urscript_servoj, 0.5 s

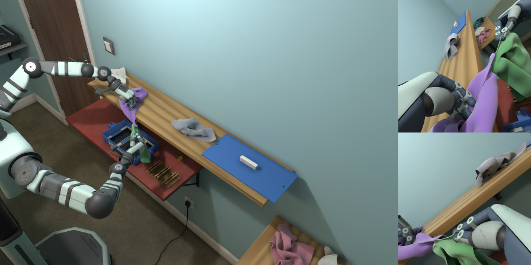R joints 118 74 23 128 -44 20 -19, 505 -209 1110, 50 87 1, 87 -50 1, 0, tips 15 41 104, 20 48 107, 3 36 104, -10 38 103. L joints 126 5 45 67 5 -36 -54, 594 -65 1140, 6 -14 -99, -40 90 -16, 0, tips 12 -65 92, 19 -42 103, 4 -31 100, -9 -34 100. Torso joints 771. Base. Camera -49 -1132 2116, 53 50 -69, 69 -72 1
servoj([2.0541, 1.2957, 0.4087, 2.2417, -0.7714, 0.3459, -0.3300]) # right
rq_move(255) # right
set_thumb([0.015, 0.041, 0.104]) # right
set_index([0.020, 0.048, 0.107]) # right
set_middle([0.003, 0.036, 0.104]) # right
set_ring([-0.010, 0.038, 0.103]) # right
servoj([2.1925, 0.0858, 0.7908, 1.1711, 0.0884, -0.6264, -0.9502]) # left
rq_move(255) # left
set_thumb([0.012, -0.065, 0.092]) # left
set_index([0.019, -0.042, 0.103]) # left
set_middle([0.004, -0.031, 0.100]) # left
set_ring([-0.009, -0.034, 0.100]) # left
set_torso([0.771])
set_base([0.000, 0.000, 0.0000])

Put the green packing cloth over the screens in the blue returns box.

servoj([2.0210, 1.2414, 0.4268, 2.2115, -0.7993, 0.3888, -0.3066]) # right
set_thumb([0.017, 0.073, 0.085]) # right
set_index([0.015, 0.021, 0.095]) # right
set_middle([0.005, 0.028, 0.099]) # right
servoj([2.1574, 0.0814, 0.7624, 1.1533, 0.0998, -0.6229, -0.9687]) # left
rq_move(254) # left
set_thumb([0.016, -0.068, 0.089]) # left
set_index([0.016, -0.031, 0.098]) # left
set_middle([0.004, -0.030, 0.100]) # left
set_ring([-0.010, -0.035, 0.100]) # left
set_torso([0.769])
set_base([0.000, 0.000, -0.0011])
